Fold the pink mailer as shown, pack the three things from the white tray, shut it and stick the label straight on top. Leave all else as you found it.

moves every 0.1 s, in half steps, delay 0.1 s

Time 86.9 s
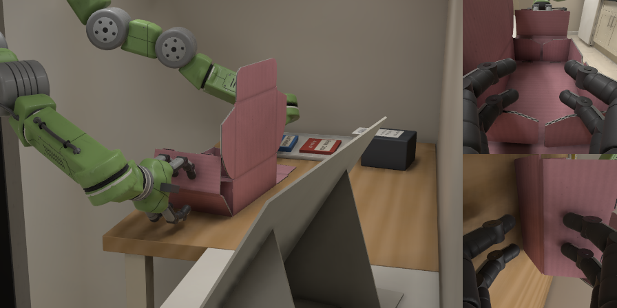C515 R477600566538534586514406531047t518468646i518532647m482532647r482468647e403551564 L507593630459513409409501541048t519532646i518468647m482468646r482531646e465546691

R522484548512500494500t500496500i500504500m500505500r500496500 Lm500501500
R517472539500500500500t500498500i500502500r500498500 Lr500503501
R516472536489500504500t500495500i500505500m500507500r500495500 Lr500503500
R516478541483500507500t500498500i500502500m500504500r500498500 Lr500503500
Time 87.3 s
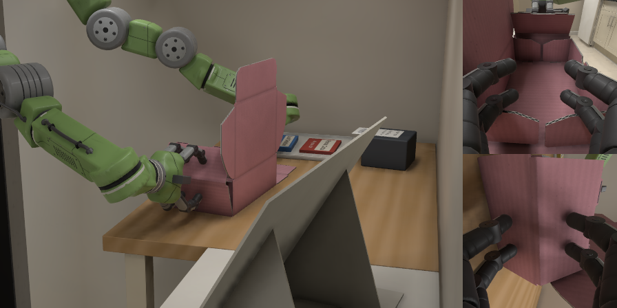C515 R481596576540529587512404527054t518465646i518535646m482537647r482465647e402553570 L507593630459513410409501541048t519532646i518468647m482468646r482532647e466546691

R515486534476500513500t500496500i500505500m500506500r500495500
R509494524469500514500t500498500i500503500m500501500
R507500519464500516500t500497500i500504500m500501500r500496500
R507502519460500519500 Lm500501501
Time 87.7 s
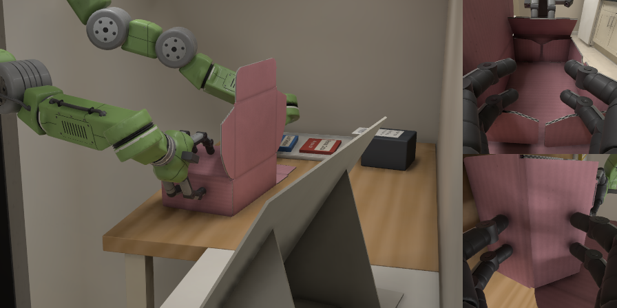C515 R483595581536549579520413545062t518461646i518539646m482541647r482460647e400553577 L507593630459513410409501541048t519532646i518468647m482468646r482532647e466546691

R507502517459500520500 Lm500500501r500504500
R507502514462500520500t500502500i500498500m500498500r500501500
R505504513463500518500t500503500i500496500m500496500r500504500 Lm500501500
R502506510465498517500t500508500i500488499m500488499r500512499
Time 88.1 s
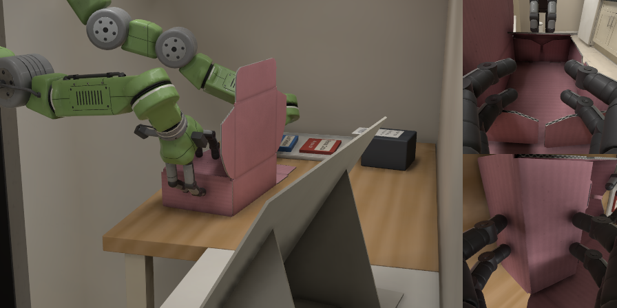C515 R485596584528574561531433568064t518460646i518540646m482541647r482458647e400551584 L507593630459513410409501541048t519532646i518468647m482467647r482532647e466546691

R501508507465498517500r500512499
R502506505465500517500t500507499i500491499 Lm500501499
R502506505465500517500t500508499i500493499m500493499r500508499
R502506505466500515500i500492499m500493499r500508499 Lm500501499
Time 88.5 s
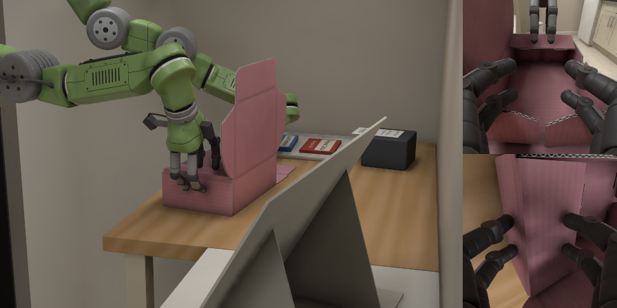C515 R485598585518590540537457582047t518467646i518531646m482531646r482467646e402549588 L507593630459513410409501541048t519532646i518468647m482468647r482533647e466546691

R500508504465500517500t500506499m500493499r500508499
R500510504465500517500t500505499i500493499m500494499r500508499
R499510502469500514500t500505500i500494500m500495500r500508499
R497512501472500513500m500496500
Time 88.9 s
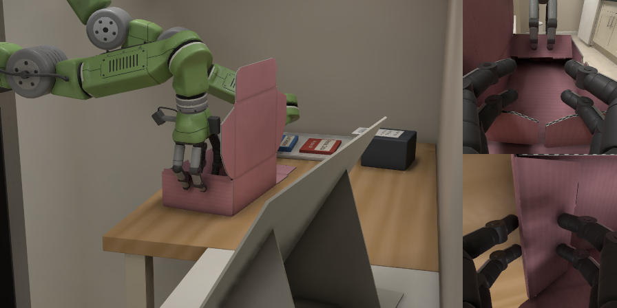C515 R485600585507598516541483590036t518473645i518525645m482525645r482473646e406548593 L507593630459513410409500541048t519532646i518468647m482468646r482533647e466546691

R498514499477500511500t500503500
R498518499483500507500i500496499
R496520498488500506500t500506499i500492499m500494499r500508499
R496520498491500505500t500506499i500493499m500493499
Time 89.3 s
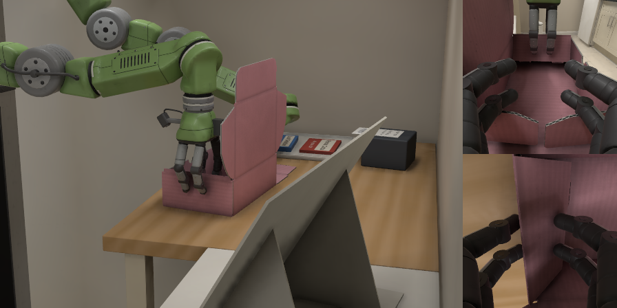C515 R485603584501600500542499591029t518476646i518521645m482522645r482477645e408548596 L507593630459513410409500541048t519532646i518468647m482468646r482533647e466546691

R495518496t500506499i500493499m500493499r500508499
R495518496501500498500t500507499i500493499m500493499r500510498 Lm500501501
R495516496505500498500t500507498i500493498m500493498r500511497
R494516495505500498500t500507498i500492498m500493498r500511497
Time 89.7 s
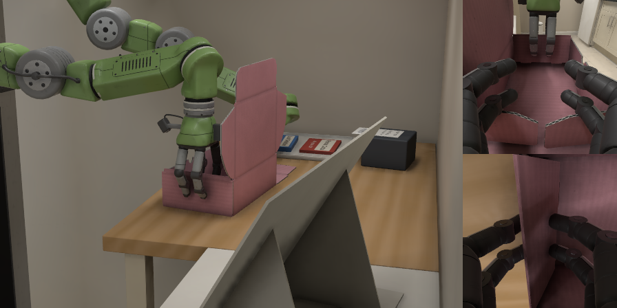C515 R484605583500600498542502591019t518481645i518516644m482516644r482481645e409549597 L507593630459513410409501541048t519532646i518468647m482467647r482532647e466546691

R494514495t500507498i500490497m500491497r500511496
R494512495t500507498i500489496m500490496r500511496 Lr500503501
R495512496i500487496m500488496r500511497 Lm500502499
R494510495t500506498i500486495m500487495r500511497
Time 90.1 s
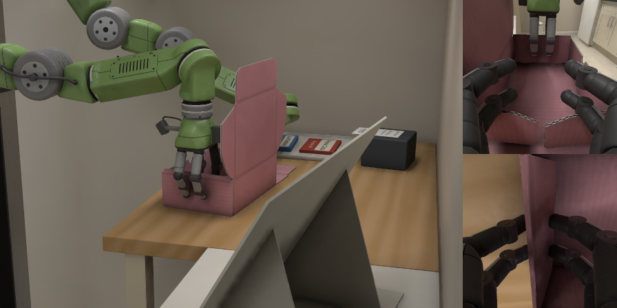C515 R484606582501600500542500591015t518485644i518515644m482516644r482485643e408549596 L507593630459513410409501541048t519532646i518468647m482467647r482533647e466546691

Rt500507498i500485495m500486495r500512497
R495510496t500507497i500484494m500485494r500512496
R495512496t500508497i500483493m500484493r500513495
R495514496t500508497i500482492m500483493r500514495
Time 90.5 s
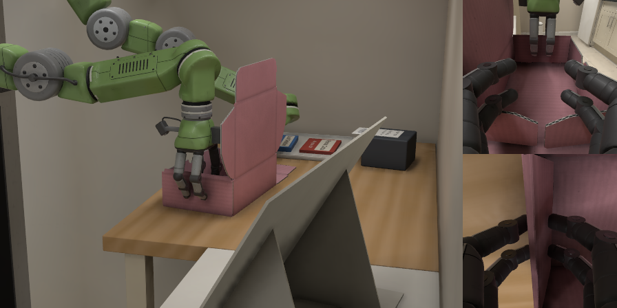C515 R484606582501600499542500591012t518486644i518514644m482514644r482486643e408550596 L507593630459513410409500541048t519532646i518468647m482468646r482533647e466546691

R495514496t500508497i500481492m500483492r500514495 Lr500503500
R496516498t500508497i500481491m500482492r500515495
Rt500509497i500480491m500481491r500515494 Lm500502500r500503499
Rt500510496i500480490m500481490r500516493
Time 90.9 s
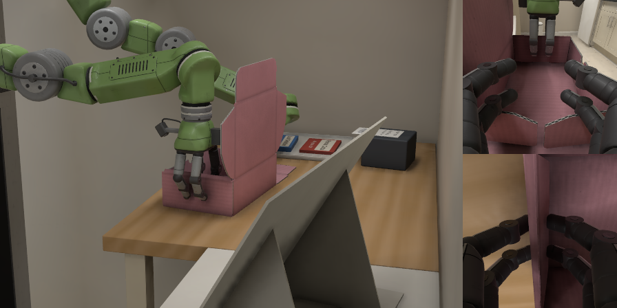C515 R484607582501600499542500591009t518487643i518512643m482512643r482488643e408550596 L507593630459513410409500541048t519532646i518468647m482467646r482532647e466546691

Ri500479490m500480490r500518493
R496512498t500511495i500478489m500480489r500518492
Rt500511495i500477488m500479489r500519492
hold
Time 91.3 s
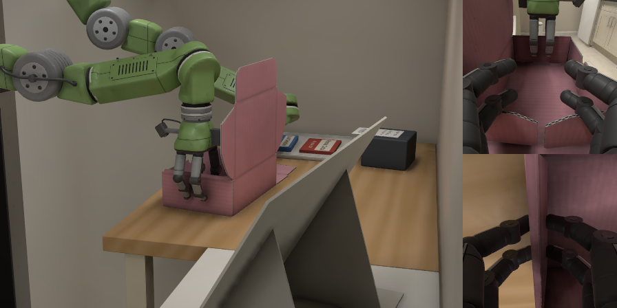C515 R484607582501600499542500591007t518488643i518512643m482512643r482488642e408550596 L507593630459513410409501541048t519532646i518468647m482467646r482532646e466546691

hold
R496514498 L489486495t500502500i500498500m500500501r500506500
R496516498 L481468484t500507500i500492500m500494500r500512500e457514497
R496518498e501514498 L467462458500498500500t500513500i500487500m500487500r500516500e435538487
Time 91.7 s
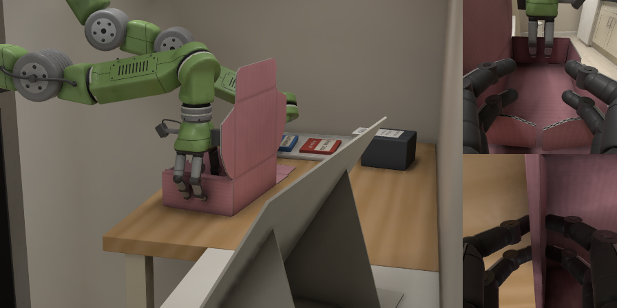C515 R484607582501600499542500591006t518489642i518511643m482511643r482489641e408550596 L506591629459513410409500541050t519533646i518467647m482468647r482535646e465546691

R496520498 L456472430t500516500i500483500m500482500r500515500e434538475
R496522498t500511495i500479489r500519491 L451486412t500512500r500509500e448528469
R496520498 L453496407e460520468
L454502405497500501500e464518468
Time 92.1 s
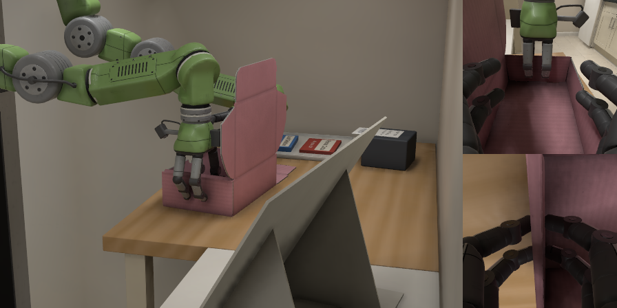C515 R484608581501600499542500591004t518490641i518510642m482510642r482490640e408551596 L497587615460513409409500541083t519550647i518451647m482451647r482551646e452553687

L454502405e469516468
L453506407
L456508411
R497514501 L464510423
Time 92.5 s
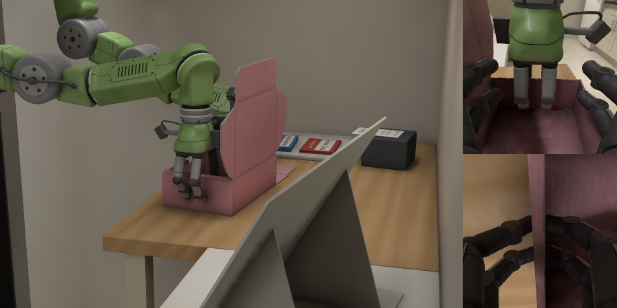C515 R484608581501600499542500591003t518490641i518510642m482510642r482490640e408551596 L488588595459513410409500541085t519551647i518449647m482449647r482551646e446556679

R497510501 L473510441
R497506501 L485506466
R497502501502498501500
L497508501
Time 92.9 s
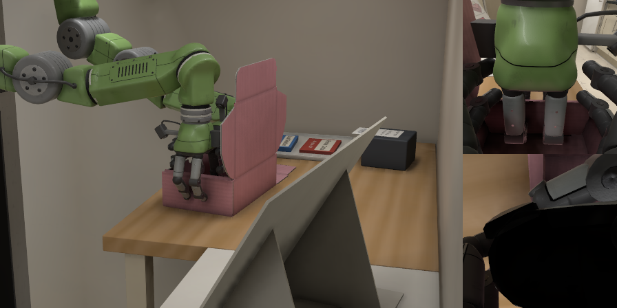C515 R484608581501600499542500591003t518490641i518510642m482510642r482490640e408551596 L483589584460512409409500541085t519551647i518449647m482449647r482551646e444557674

L497514501
L497516501
Rt500507497i500485493m500486493r500513495 L497514501
R499504502t500503499i500495498m500495498r500505499 L497518501
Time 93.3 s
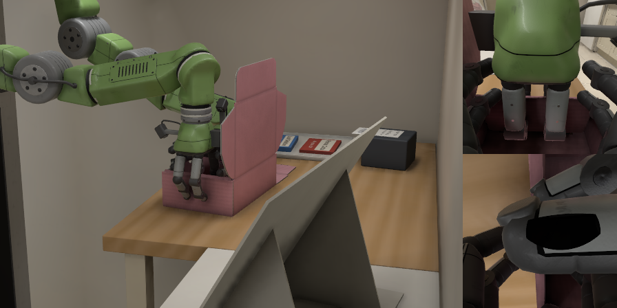C515 R484607581501600500541500591003t518490641i518510642m482510642r482490640e407551596 L484591584460512409409500541085t519551647i518449647m482449647r482552646e444558674

R498504504t500499500i500501500m500501500r500500501 L496520500r500499501
R498502504t500499500i500501500m500501500r500499500 L495522502r500498501
Rt500498500i500502500m500502500r500499500 Lm500499499
Rr500500499 Lm500498499r500497501
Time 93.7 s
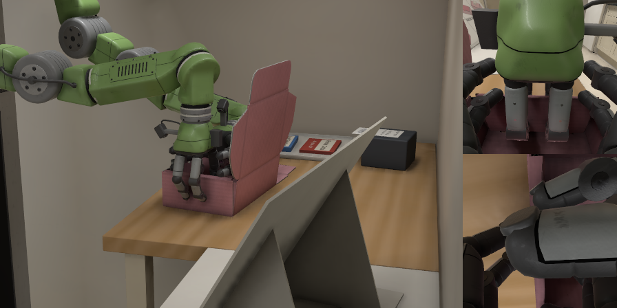C515 R483607582501600499541500591007t518488642i518512643m482511643r482488641e408551596 L484591584460511409409500540085t519551647i518449647m482450647r482553646e445557674

L494520504
Lr500496501
Rt500501499 L496520505m500498500
L497520507m500498500
Lr500496500
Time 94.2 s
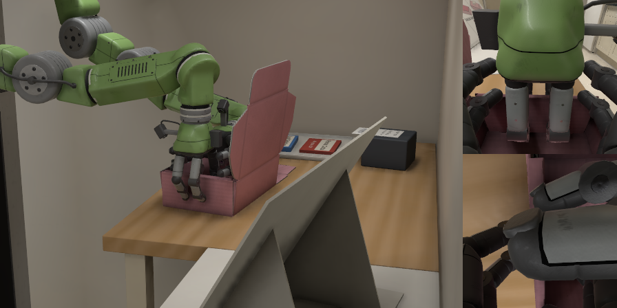C515 R483608582501600500541500591009t518487642i518513643m482513643r482487641e408551596 L484591584459511409409500541085t519551647i518449647m482450646r482552647e445557674

Rr500502499 L497520507m500498500r500496500
Lm500498500r500496500
hold
Lm500498500r500496500
Lr500495500
Ri500499499
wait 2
R503502504t500498501i500502500m500502500r500499500 L507498528
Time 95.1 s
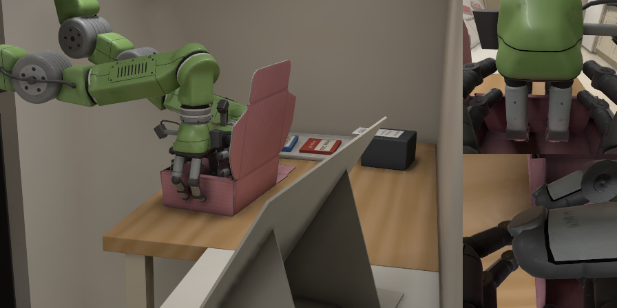C515 R483608582501600500541500591009t518487641i518513642m482513643r482488641e408551596 L484591584460511409409500540085t519551647i518449647m482449647r482552647e445557674

R504504506 L518478551
R503504508t500491503i500511503m500510502r500491503 L533468571498500499500
R501500512t500491503i500511503m500510502r500490504 L537468580497500496500t500497500i500502500m500502500r500496500
R501500512t500484504i500519503m500518503r500483505 L535480576502504486500t500492500i500508500m500508500r500492500
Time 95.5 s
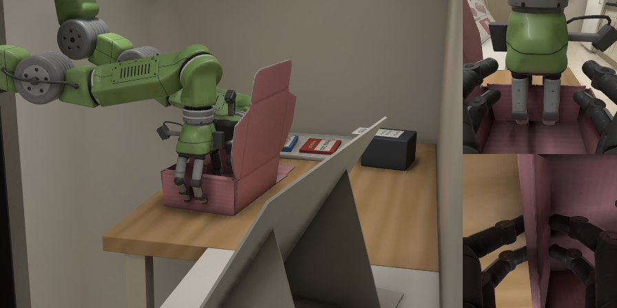C515 R485608583500600500541500591021t518482643i518519644m482519644r482483642e408551596 L489587595460511409408500540085t519551647i518449647m482448647r482547647e444557678

R501500512t500493503i500507502m500512503r500490504 L532484568509510471500t500488500i500512500m500512500r500488500
R502500510t500491501i500507501m500516501r500490502 L536484573515516459500i500512500m500512500r500488500
R503502508t500497500i500501500m500508500r500497500 L544482585520518450500t500494500i500512500m500512500r500488500
R504508511497500501500t500491500i500508500r500492500 L547482593522518444500t500494500i500512500m500512500r500488500
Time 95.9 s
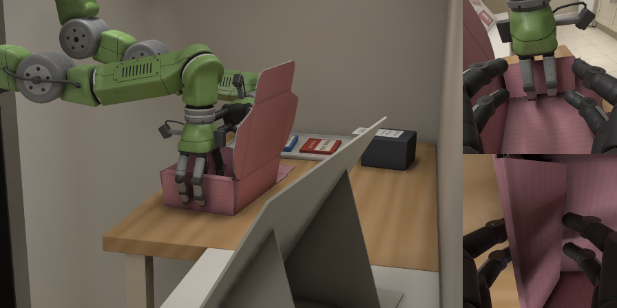C515 R485608585500600500541500591045t518470647i518531647m482536647r482469647e408551597 L496584611458528414414517548062t519539647i518461647m482459647r482535647e448554683

R505514513494500504500i500508500m500501500 L546482595521520441500t500489500i500512500m500512500r500488500
R502514510i500507500m500499500 L543486591519528442500t500488500i500512500m500512500r500488500
R498510504i500502500 L540490583518536444500t500488500i500512500m500512500r500495500
R497512501i500499500 L537496575517544446500t500489500i500505500m500511500r500495500
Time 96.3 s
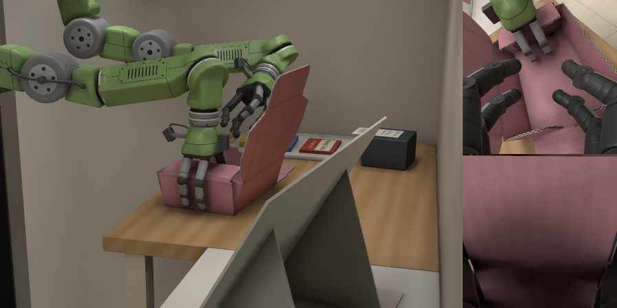C515 R486611587499600497541503591060t518462647i518539647m482539647r482462647e410551598 L506582631462556426435541564036t519527647i518475647m482473647r482521647e452548688

R497516501 L534500569516550448500t500495500i500505500m500505500
R496518500 L532502564515558450500t500498500i500501500m500501500r500499500e534456494
R496520498r500501500e502512501 L532506559515564450500t500496499i500509498m500507498r500492498e527452491
Re500514500 L529508556517568450500t500498500i500502500m500502500r500499500e514462489
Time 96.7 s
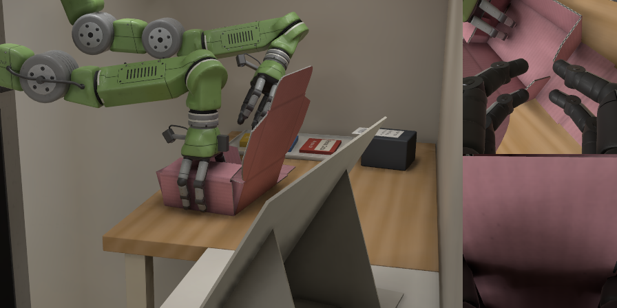C515 R486611587500600498541502591060t518462647i518538646m482537646r482461647e410551598 L512583646463577448482549585024t519520647i518480647m482480647r482519647e458541689

Ri500499501 L525512554517570450500t500496499i500505498m500505498r500495498e503482488
Rt501501500r500502500 L527510550516572452500t500500501i500498501m500498501r500503501e494494490
L525514550515572454500e484510492
Rm500501501 L522516546513574458500t500501500e478518496
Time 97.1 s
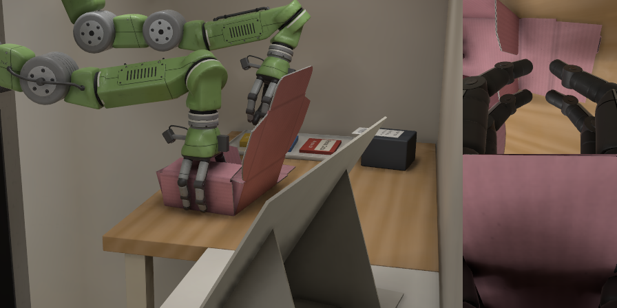C515 R486612587500600498541502591060t519462647i518538646m482537646r482461646e410552598 L518586658473593474541535584017t519517647i518484646m482484646r482516646e460536687

Rr500502500e502506501 L519520544512576461500e475530497
Ri500499502r500503500 L517524539511578468500
Rm500502501 L517530535511578472500
L513536528510580478500
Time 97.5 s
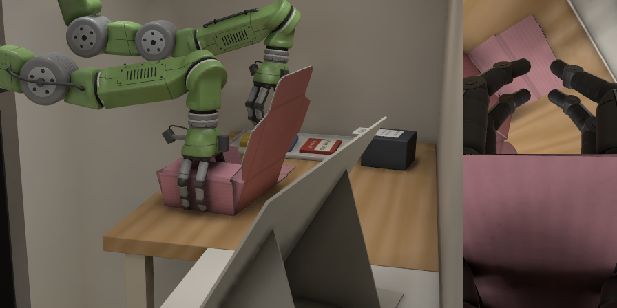C515 R486611587500600498541502591059t519462647i518538646m482537646r482462646e410552598 L522591668489599492586513549019t519518646i518483647m482482647r482518647e455542686

Rt499500500 L511540523510582485500
L509544518510584489500
L508546515511584492500
Rt500501500 L506540512509572495500
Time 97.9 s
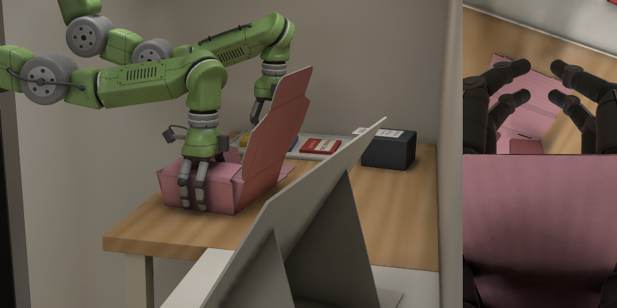C515 R486611587500600498541501591059t518462647i518538647m482537647r482462646e410552598 L525600673498600502600502491019t519518646i518483647m482482647r482518647e453553686

Rr500502501 L503530508506556496500
Rm500503501 L503516504504532497500
L500506500
hold
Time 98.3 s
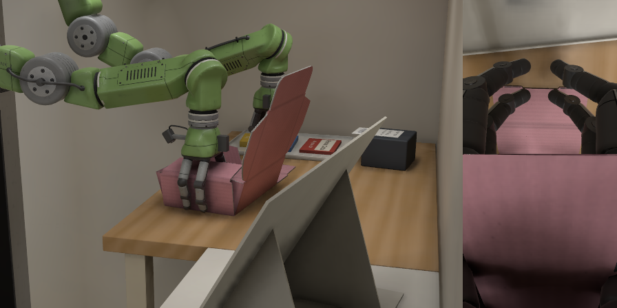C515 R486611587500600498541501591059t518463647i518538647m482537647r482462647e410552598 L526605675502600506591501459019t519518646i518483647m482482647r482518647e451559686

Rr500503500
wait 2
L503500499
Rm500503500 L504502497
hold
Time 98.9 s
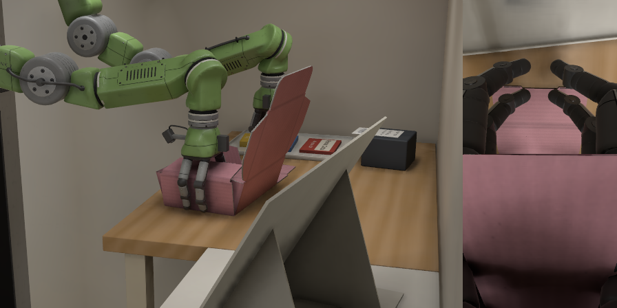C515 R486611587500600498541501591059t518463647i518538647m482537647r482462647e410552598 L526605675502600506591501459019t519518646i518483647m482482647r482518647e451559686

Rm500504500
Rr500503499
Rt500499500
Rm500501500 L498494499500490500500t500506501i500494500m500494500r500506500
Ri500498501 L499482497497472501500t500511501i500488500m500489500r500511500
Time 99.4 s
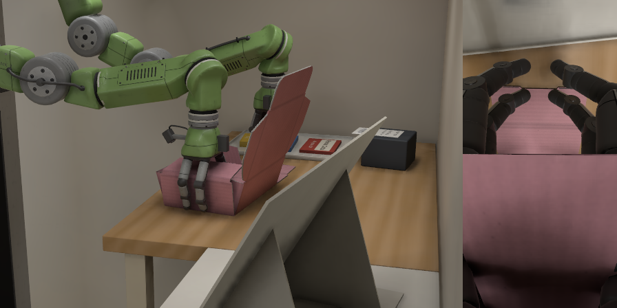C515 R486611587500600499541501591059t518462647i518538647m482540647r482463646e410552598 L526605675502600506591501459019t519518646i518482647m482482647r482518647e451559686

Rm500500501r500502500 L499472493495454502500t500516500i500484500m500484500r500516500
Rt500501500 L495462491493438506500t500517500i500482500m500482500r500518500
Rm500499501 L494458490490430506500t500518500i500481500m500481500r500519500
Rr500501501 L494456488490426506500t500518500i500481500m500481500r500519500
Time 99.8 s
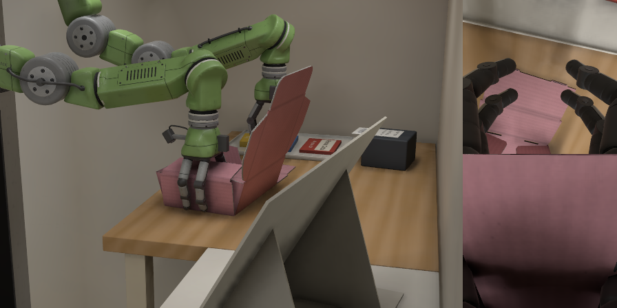C515 R486611587500600499541501591060t518462647i518538647m482539647r482463646e410552598 L525599674498600502600502495055t519537647i518465647m482464647r482535647e453555686

Ri500499501m500499500 L494460488493426510500t500518500i500481500m500481500r500519500
Rm500498500 L495462487493428514500i500487499
L494468484493430519500r500508499
L492472480493432523500
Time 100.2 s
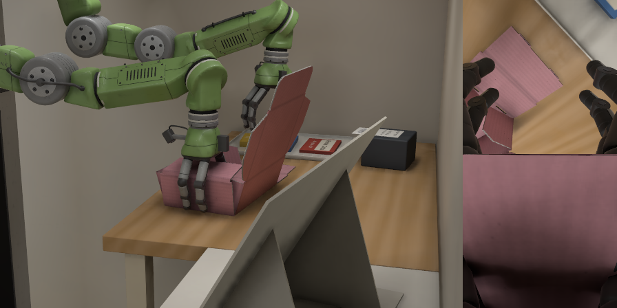C515 R487611587500600499541501591059t518462647i518537647m482539647r482462647e410552598 L524590671492599493588510547095t519556647i518445647m482444647r482556647e454545687

Rr500503500 L491476478491434529500
Rm500497500 L491480476489436532500i500499500
L490482475490436535500e529454509
L489486472488438539500e528470511
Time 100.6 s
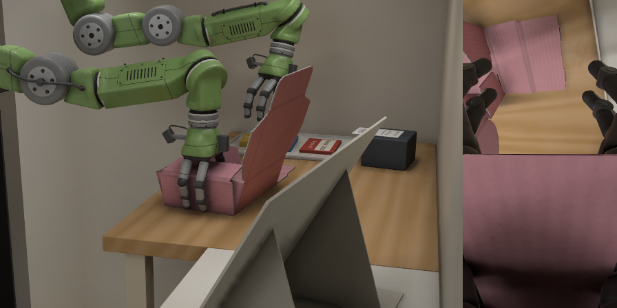C515 R487611587500600499541501591059t518462647i518537646m482539647r482462647e410552598 L522585666477595479552530580098t519557647i518443646m482443647r482558646e459533688

Rt500501500r500503500 L487490472487438541500e524484514
Rm500496500 L487492472487438541500e516498517
L487490472487440541500e509508518
Ri500500501 L485492471488442543500e503514517
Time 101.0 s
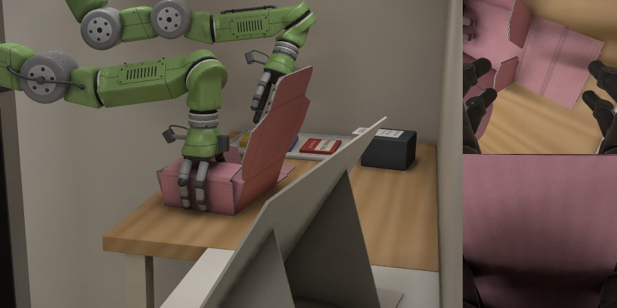C515 R487611587500600498541501591059t518462647i518537646m482539647r482462647e410551598 L519583660465583457501546589099t519557647i518442647m482443647r482558646e463529691

Rm500496500 L484494468487444545500e497520516
L483496465486446549500e491528514
L480498462487450551500
Rt501501500 L478502458485456555500
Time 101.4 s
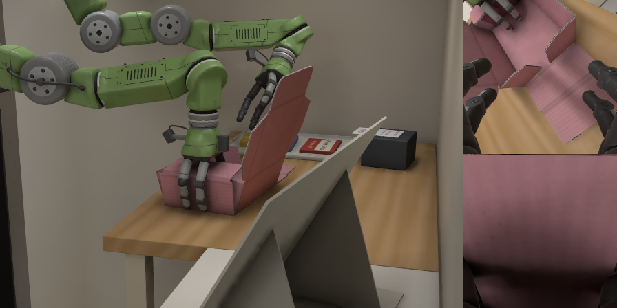C515 R487611587500600498541501591059t518462647i518537646m482538647r482462647e410552598 L515581652462566435451545574099t519557647i518442647m482443647r482558646e463533694

L476508453483462558500
L474512448480470561500
Rt500501500r500503500 L473516445479476563500
L473520445478478565500
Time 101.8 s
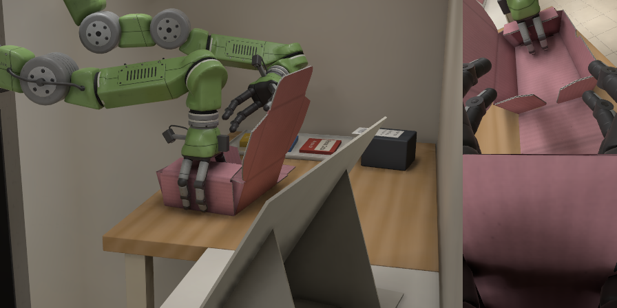C515 R487611587500600498541501591059t519462647i518537646m482538647r482462647e410552598 L510582642458538417418524552099t519557647i518442647m482443647r482558646e462535695

Ri500501501 L477526456481482553500
Rt499501500 L483532470486488533500
L491532482492494516500
L496528494
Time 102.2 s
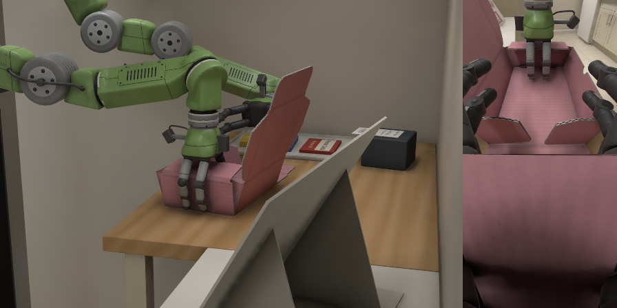C515 R487611587500600498541501591059t519463647i518537646m482538647r482462647e410552598 L506587633459513410409501541099t519557647i518442647m482443647r482558646e463543693

L499520497t500499500i500501501r500498501
L501512498t500494500i500509501m500508501r500491501
L499506497t500498500i500502500m500501500r500497500
L499504497t500497499i500503499m500503499r500496499
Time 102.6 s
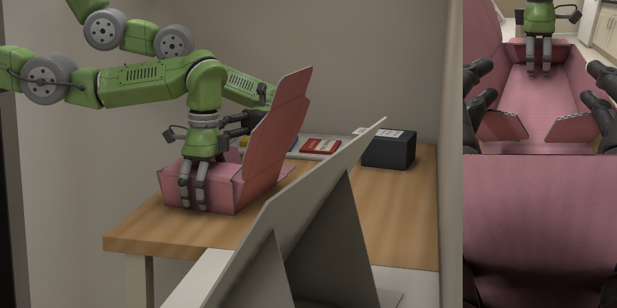C515 R487611587500600498541501591059t518463647i518537646m482538646r482462647e410552598 L506590633460512409409501541091t519554647i518446647m482446647r482553647e464545693

Ri500501502 L500504496t500498499i500503499m500502499r500497499
L500504496t500498500
L499504497t500497500i500505500m500505500r500495500
L499506497t500496500i500505500m500505500
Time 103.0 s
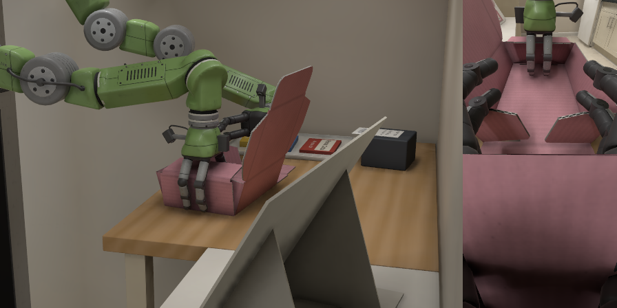C515 R487611587500600498541501591059t518463647i518538647m482537647r482462647e410552598 L506591632460512409409501541086t519552646i518450646m482448647r482550646e465545693

Li500506500m500505500r500494500
L499506497t500497500i500505500m500505500
Rt501500500m500500501 L497506496t500493500i500506500m500505500r500494500
L497508496t500497500m500506500
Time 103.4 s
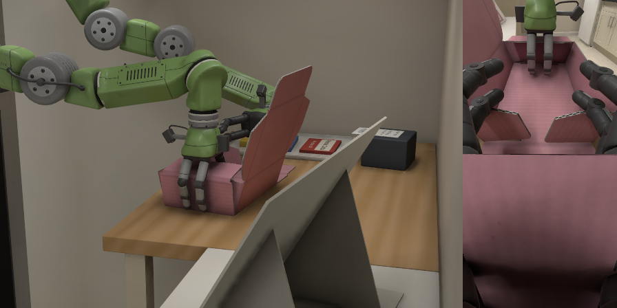C515 R486611587500600499541501591059t518463647i518538647m482536647r482463647e410552598 L506591632460512409409501541076t519548646i518456646m482452646r482545646e465546693

L497508496501500503500t500493500i500505500m500506500r500494500
Ri500501501m500501500 L497508496t500496500i500504500m500505500r500495500
L496510498t500495500i500505500m500506500r500495500
Rt499500500m500502500 L496510498t500495500i500505500m500505500r500495500
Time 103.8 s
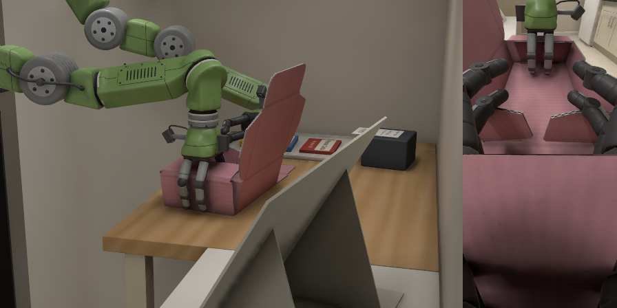C515 R486611587500600499541501591059t519462647i518538647m482536647r482463647e410552598 L506592632460513409409501540063t519541646i518461646m482457646r482540646e465546692

Rr500502500 L497510496t500495500i500505500m500505500r500495500
Rm500502500 L497512496t500495500i500505500m500505500r500495500
Lt500495500i500505500m500505500r500495500
Rm500502500 L495512497t500495500i500505500m500505500r500496500
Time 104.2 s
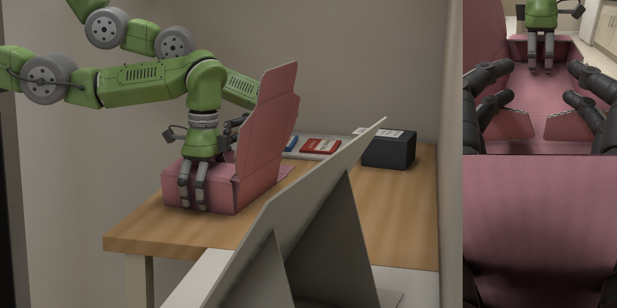C515 R486611587500600499541501591060t518462647i518538647m482537647r482463646e410552598 L506592632460513409409501540052t519535646i518467646m482464646r482534646e465546692

Rm500502500 L495512497t500495500i500505500m500504500r500496500
Ri500500501 L495512496t500495500i500505500m500504500r500496500
Rm500502500 Lt500496500m500504500r500496500
Lt500499500m500501500r500499500
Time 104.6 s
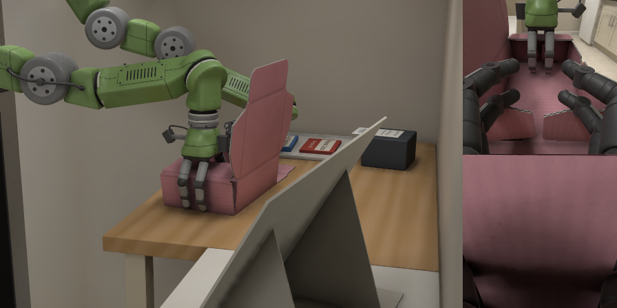C515 R486611587500600499541501591060t518462647i518538646m482538646r482463646e411552598 L506593631460513409409501540040t519528646i518472646m482471646r482529646e465546692

Lt500494499i500509498m500508499r500491499
Lt500489497i500516495m500515496r500485496
Lt500488497i500516495m500515496r500484496
Rm500501501 Lt500504501i500493502m500495502r500505502e475542501
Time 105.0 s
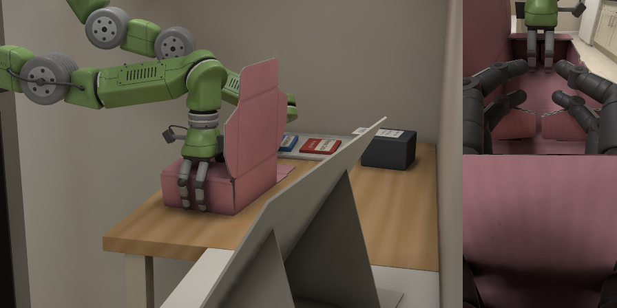C515 R486612587500600498541501591060t518462647i518538646m482538646r482463646e410552598 L506593631460513409409501540020t519520645i518484643m482481644r482519644e465546692

Rr500501501 L496506498m500489504r500511504
Rt501500500i500499502 Lm500486504r500514503
Lm500489502r500511502
Rr500502500 Lm500491501r500509501
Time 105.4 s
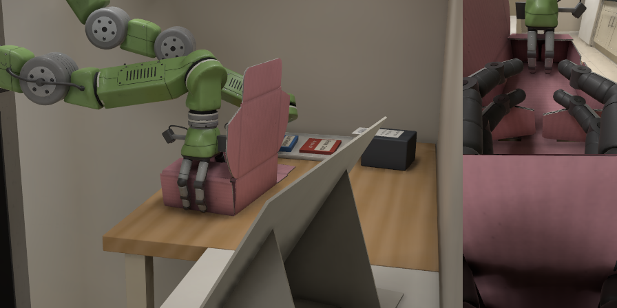C515 R486611587500600498541501591060t519462647i518538647m482538647r482462647e410552598 L506593631460513409409501540035t519526646i518475646m482475647r482525647e465546692

Lm500492501r500508501
Ri500499501m500501500
hold
Rt499499500i500500501m500502500r500501500 Lr500505500
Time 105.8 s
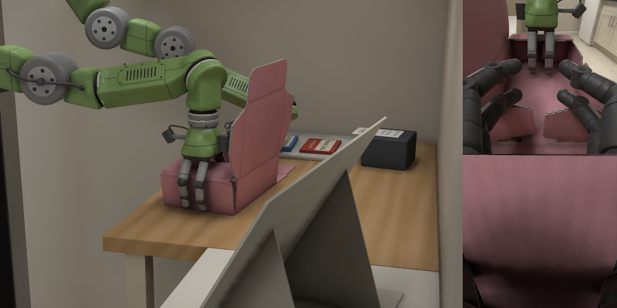C515 R486611587500600499541501591060t519462647i518538647m482538647r482462647e410552598 L506593631460513409409501540036t519526646i518474647m482472647r482528647e465546692

R497510501499500502500t499497500i500502501m500504500r500499499 Lr500504499
R498498504503498499500t499498500i500501501m500503500r500500499 Lm500495500
R499490506t500494500i500507501m500506500r500496500 Lr500503500
R501486507t500497500i500504500m500502500r500498500
R503482508500500500500t500494500i500507499m500505500r500492500 Lr500502501
